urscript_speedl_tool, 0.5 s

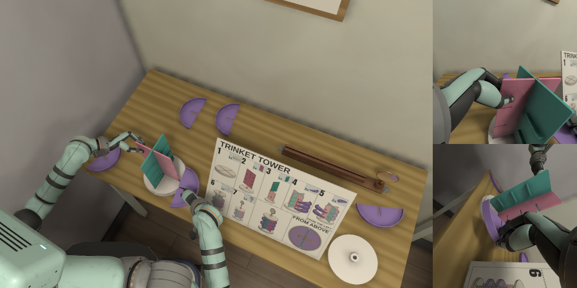R -156 1138 369, 6 94 33, -70 -20 69, 0, tips 13 33 104, 23 42 104, 6 44 106. L -323 1029 514, 77 57 -28, -38 7 -92, 0, tips 14 -33 104, 21 -44 106, 6 -44 105. Base. Camera 1222, -6 89 45, 100 6 0

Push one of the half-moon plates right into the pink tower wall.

speedl(in_tool([0.005, 0.009, 0.001, 0.01, -0.06, 0.12]), a=5) # right
rq_move(255) # right
set_thumb([0.000, 0.000, 0.000]) # right
set_index([0.000, 0.000, 0.000]) # right
set_middle([0.000, 0.000, 0.000]) # right
speedl(in_tool([-0.001, -0.001, 0.001, 0.00, 0.00, 0.00]), a=5) # left
rq_move(253) # left
set_thumb([0.000, 0.000, 0.000]) # left
set_index([0.000, 0.000, 0.000]) # left
set_middle([0.000, 0.000, 0.000]) # left
set_base([0.000, 0.000, 0.000])
